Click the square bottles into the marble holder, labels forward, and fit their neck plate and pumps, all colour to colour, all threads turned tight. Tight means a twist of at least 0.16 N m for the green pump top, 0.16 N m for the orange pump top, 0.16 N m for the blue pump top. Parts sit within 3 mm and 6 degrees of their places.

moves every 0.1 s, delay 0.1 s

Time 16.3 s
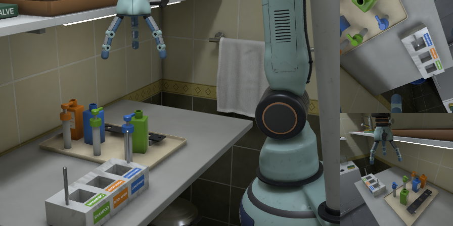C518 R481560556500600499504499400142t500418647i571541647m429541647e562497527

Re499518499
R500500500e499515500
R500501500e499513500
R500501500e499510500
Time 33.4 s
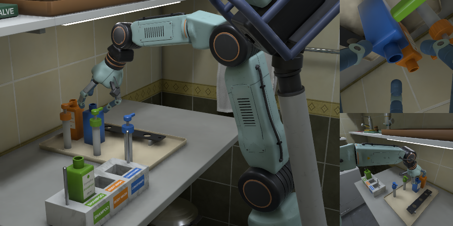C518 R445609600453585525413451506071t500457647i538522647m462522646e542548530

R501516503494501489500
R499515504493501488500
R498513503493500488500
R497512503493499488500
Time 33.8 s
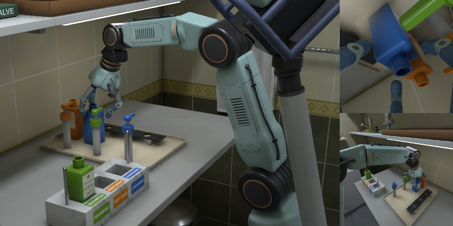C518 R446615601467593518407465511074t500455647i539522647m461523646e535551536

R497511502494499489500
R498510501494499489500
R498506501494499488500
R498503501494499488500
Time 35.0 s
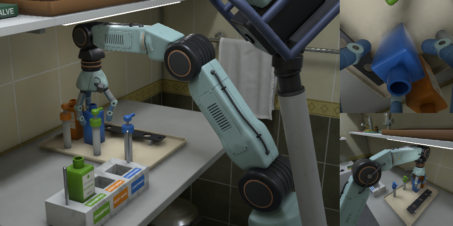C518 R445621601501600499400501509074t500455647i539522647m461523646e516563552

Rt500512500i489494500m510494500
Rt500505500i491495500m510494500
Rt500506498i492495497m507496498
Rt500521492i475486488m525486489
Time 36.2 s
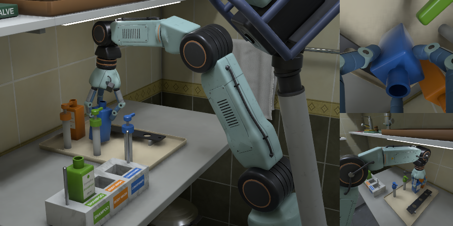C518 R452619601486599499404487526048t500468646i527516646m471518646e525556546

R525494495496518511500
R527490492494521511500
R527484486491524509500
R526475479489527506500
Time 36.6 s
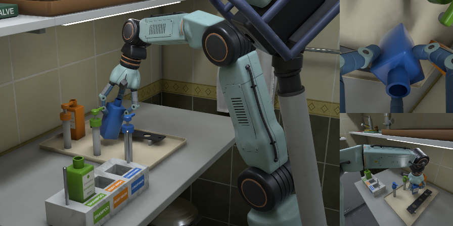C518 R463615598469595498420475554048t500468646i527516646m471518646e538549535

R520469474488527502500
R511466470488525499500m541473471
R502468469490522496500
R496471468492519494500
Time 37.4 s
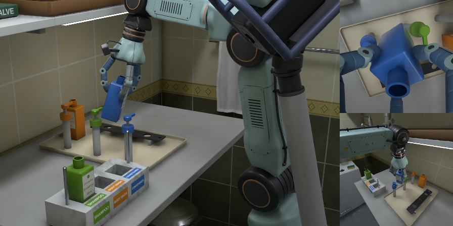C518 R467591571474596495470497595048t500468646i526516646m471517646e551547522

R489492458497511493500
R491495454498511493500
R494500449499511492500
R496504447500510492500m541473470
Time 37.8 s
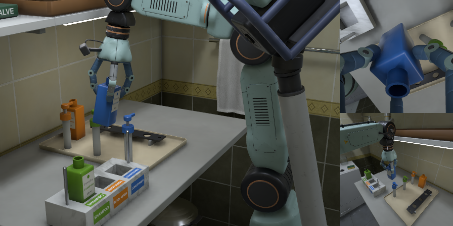C518 R463588551485599496487502599048t500468646i526516646m471517646e552546525

R501509449500509492500
R506514453500507493500
R511518461500505495500
R516522471499504496500
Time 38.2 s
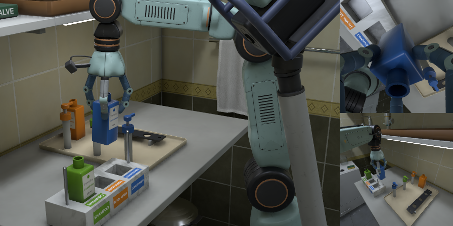C518 R465593530496600499499501600048t500468646i526516646m471517646e552546529

R517524481499502497500
R513523490
R507517496
R503508499
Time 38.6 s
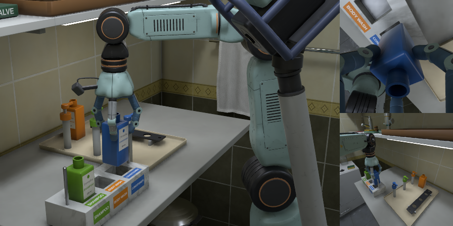C518 R471603522500600499502501600048t500468646i526516646m471517646e558546531

hold
hold
R501503500500499498500
R501507500500499497500
R500512500
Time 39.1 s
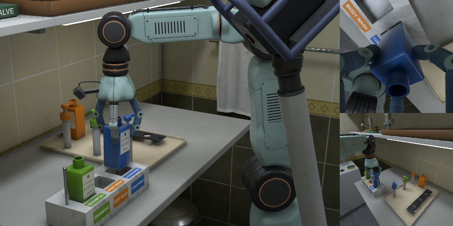C518 R472604522501600499501501600048t500468646i526516646m471517646e558546531

R500515500501500499500i462476473m540472470
R501517500
R500517499
R500516500
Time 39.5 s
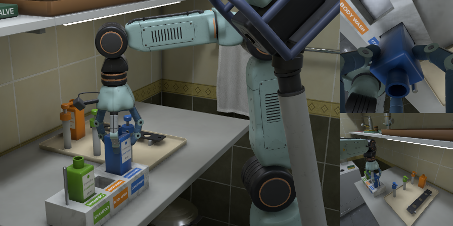C518 R472611522503600500501500600048t500468646i526516646m470517646e557546531

R500514500
R500513500
R500513500
R500518500i461477472m542476472
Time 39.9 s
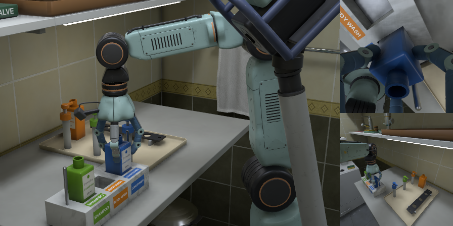C518 R472616522503600500501500600048t500468646i526515645m470517646e557546531

R500521500500500499500
R501520499
Rt500533483i464477476
hold
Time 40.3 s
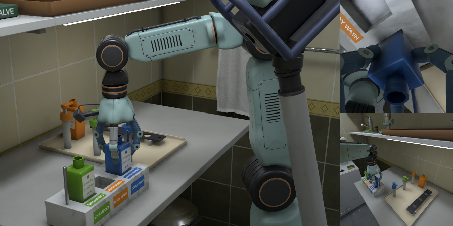C518 R472617522502600499501501600045t500470645i523515642m473519645e556546530

hold
R503509499
R503502499
R503499499
R503498499
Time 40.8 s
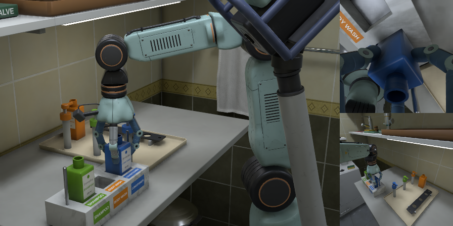C518 R472617522503600500501500600045t500469645i523515643m473519645e556546530

R503498499
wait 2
Rt500518494i480487491m522485490
Rt500500499i499500500m501500500
Rt500498500i501501500m498501500
Rt500497500i502501500m497502500
Rt500492501i508504501m492503500
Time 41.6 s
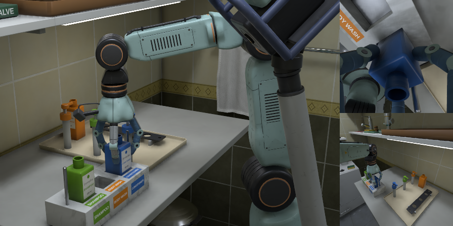C518 R472617522503600500501500600050t500467645i526517644m472521646e557546531

R501499500t500490501i510505502m491502501
Ri511505502m494500501
Ri506502501
Ri502500501m499499500
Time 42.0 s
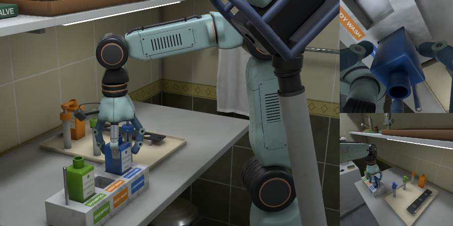C518 R472616522503600500501500600069t500457646i536522646m464523647e557546530

hold
R500495500
R501484501500502500500
R502475502500504501500
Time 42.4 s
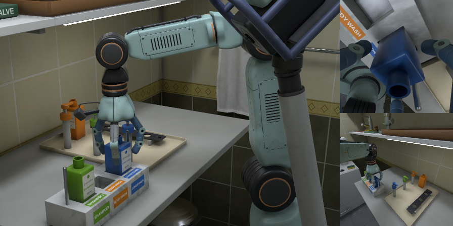C518 R472615522503600500501500600071t500456646i538522647m463522647e557546530

R502471504501506502500
R499469510502506503500
R494469518503504505500
R488473527504500507500
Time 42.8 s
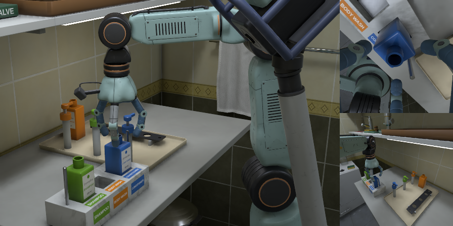C518 R472601526499600501509499600071t500456646i538522647m463522647e559545530

R483480536506496508500
R479487542508493509500
R478494544508492509500
R478498545509491509500
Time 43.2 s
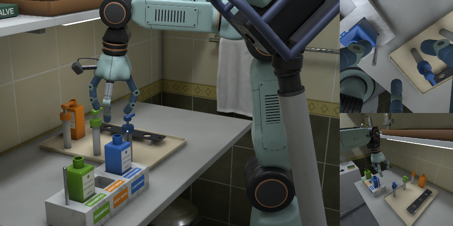C518 R465594540488599508504492600071t500456646i538522647m463522647e558546528

R477500546510490510500
R478501545510490510500
R478503545510490510500
R481504541510491510500
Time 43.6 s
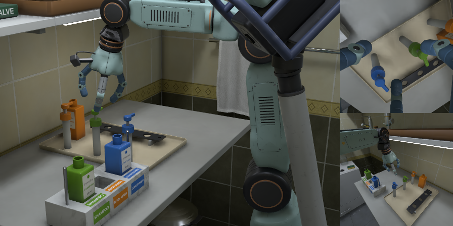C518 R455593560472594518492480598071t500456646i538522647m463522647e555546526

R483505538511493509500
R484505539511493509500
R484507538510493509500
R484508538511493509500
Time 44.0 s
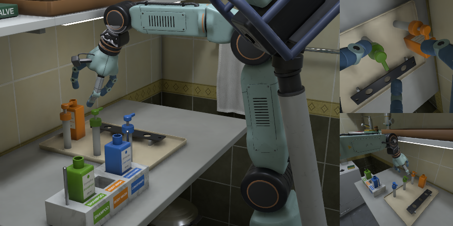C518 R446595578457587527485464592071t500456646i538522647m463522647e552546525

R485510537511492507500
R485512537511491505500
R486515536511490502500
R484516534510489499500
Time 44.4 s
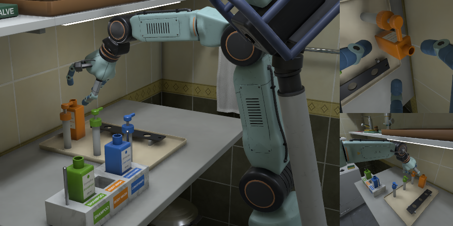C518 R439598594445577533478449583071t500456646i538522647m463522647e547547527

R481515531506489496500
R480513527503491495500
R481510520500494495500
R486506512499496497500
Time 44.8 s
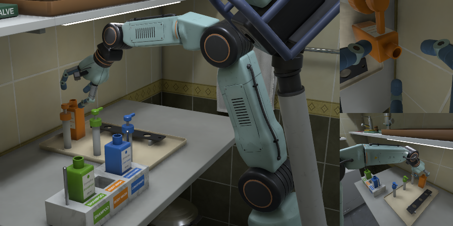C518 R431605608444576531463443573071t500456646i538522647m463522647e535550535

R494503505
R499500501
hold
hold
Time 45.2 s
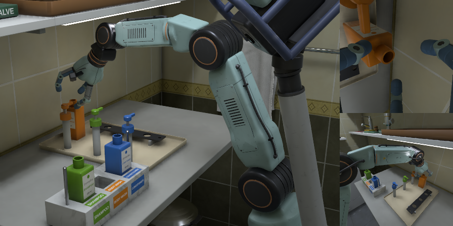C518 R428606611445578529459444572071t500456646i538522647m463522647e531553540

R504507498497500496500t500498501i502501500m498501500
R507513496494499492500
R503516497492499490500t500499500
R498516499491500489500
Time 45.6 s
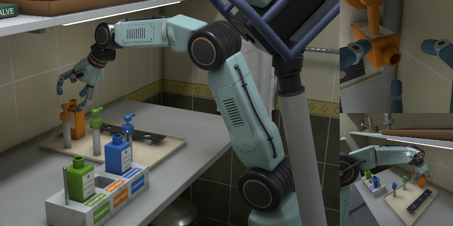C518 R429609610449582525455450574074t500455647i539522647m462522647e529553541

R495515500491500489500
R494511501492500489500
R494508502493501488500
R495507502494501488500
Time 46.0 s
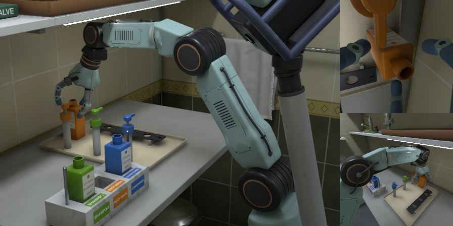C518 R428616610466593512448470580075t500455646i539523647m461523647e517562551

R497507501495500488500
R498506500496500487500
R498503502496500487500
R498500504496500488500
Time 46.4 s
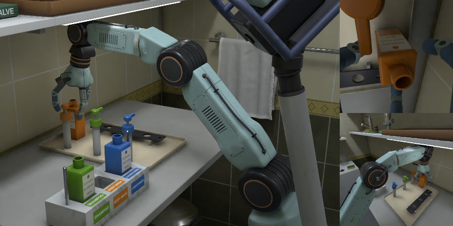C518 R427618610482598506444485582075t500455646i539523647m461523647e509569558

R499499504496500490500
R499500502497500492500
R501501501498500495500e477550524
R501502500
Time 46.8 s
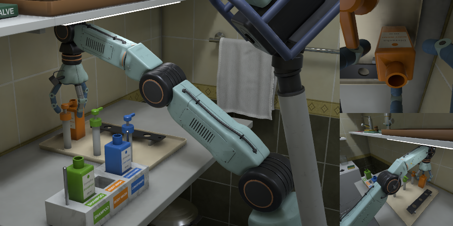C518 R427618611498600501443498582075t500455646i539523647m461523647e497589569

R501501499
Re498502502
hold
hold
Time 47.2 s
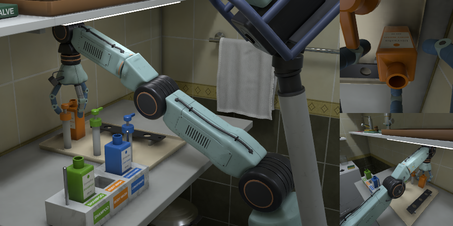C518 R427618611500600500443500582075t500455646i539523647m461523647e494596572

hold
Rt500511500i491495500m509495500
Rt500512500i489494500m510494500
Rt500512500i489494500m510494500
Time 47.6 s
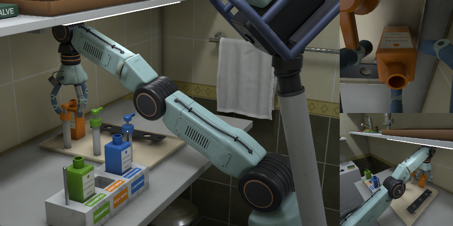C518 R427618611500600500443500582065t500460647i536521647m465520647e494596573

Rt500508500i492496500m507496500
Rt500512496i485490494m515491494
Rt500525489i469480482m529483483
Rt500535480i458473468m539477471
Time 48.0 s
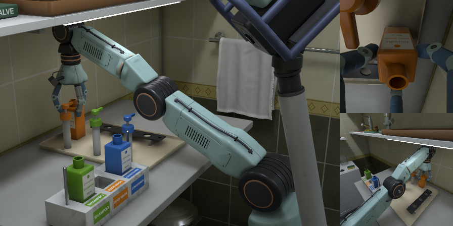C518 R427618611500600500443500582049t500467647i529518647m474515646e494596573

Rt500535481i459474470m538479474
R500498501500500501500t500534482i460473471m537480475e506485494
R502496500501500503500t500533483i461472471
R508496497502499505500
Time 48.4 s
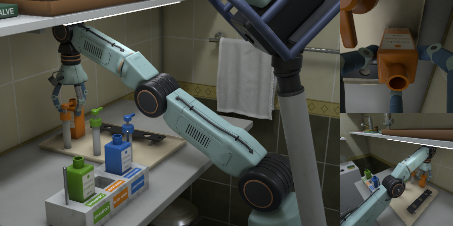C518 R427618612499600500443499582046t500469645i527519646m475514644e495594572

R511497496503499505500
R512497497503500506500
R516496495504499509500
R522496493505498511500
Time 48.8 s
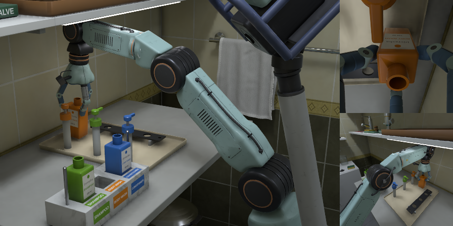C518 R432617610490599504443491581046t500469645i527519646m475514644e507573561

R526497491506497512500i462471471m537480476
R529498491506497512500
R533497489505496511500
R535495486505494510500
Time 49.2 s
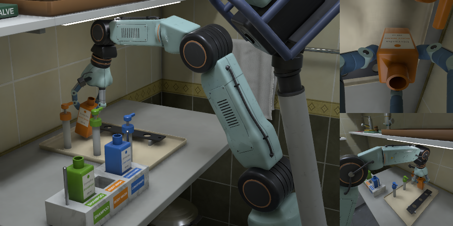C518 R443616607471595511443473577046t500469645i528518646m476514644e525556545

R535492485505492508500
R536487484504491505500
R535481482503490501500i461470470m536481476
R532474479502488498500
